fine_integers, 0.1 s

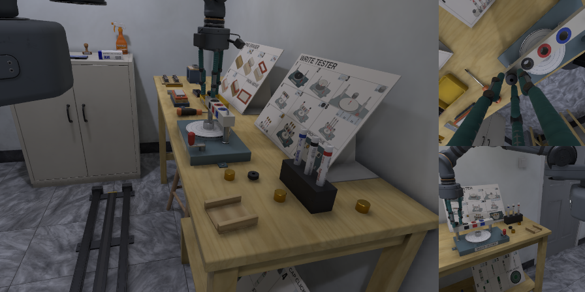R 693 108 135, 0 0 -100, -61 -80 0, 36. Base. Camera -30 -422 348, 76 50 -42, 58 -82 6
69329,10758,13466,-29752,10040,58,3635,0,0,0

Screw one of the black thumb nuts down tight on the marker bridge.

69385,10712,13443,-29250,11522,88,3635,6,7,0
